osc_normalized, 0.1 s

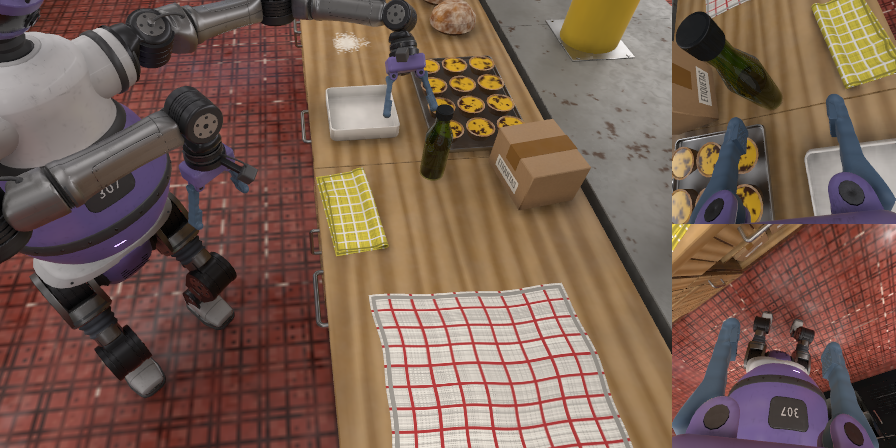R 436 88 174, 0 0 -100, 0 -100 0, 100. L 531 594 131, 54 -43 -73, -68 -73 -6, 97. Camera 986 -233 871, -39 48 -79, 77 64 0

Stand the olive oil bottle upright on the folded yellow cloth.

[0.000, 0.000, 0.000, 0.000, 0.000, 0.000, -1.00, 0.051, 0.043, -0.001, -0.034, -0.016, 0.084, -1.00]
